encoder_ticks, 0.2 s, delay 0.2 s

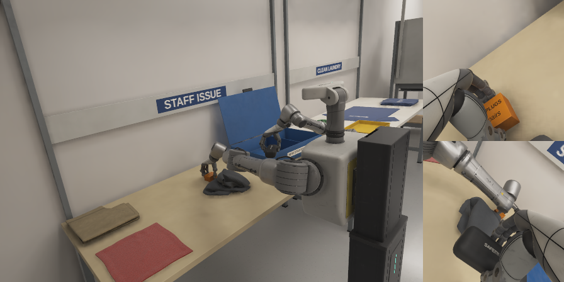R joints 50 65 -23 145 75 -92 50, 503 -198 1023, 0 0 -100, 87 50 0, 53, tips 13 16 134, 25 84 135, 6 85 135, -11 85 131. L joints 87 3 -94 28 71 -52 61, 873 -42 822, 0 0 -100, -100 -8 0, 45, tips 13 -18 134, 24 -78 135, 6 -79 135, -11 -79 131. Torso joints 623. Base. Camera -392 976 1549, 73 -61 -29, -66 -74 -11
2620,2787,1791,3692,2896,1006,2619,53,13,16,134,25,84,135,6,85,135,-11,85,131,3041,2077,979,2368,2859,1458,2744,45,13,-18,134,24,-78,135,6,-79,135,-11,-79,131,623,0,0,2048

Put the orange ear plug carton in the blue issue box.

2639,2773,1769,3680,2876,989,2646,38,13,39,130,24,72,133,7,77,134,-11,81,130,3059,2124,993,2455,2836,1429,2782,30,14,-34,132,24,-70,134,6,-74,134,-11,-77,131,623,0,0,2048
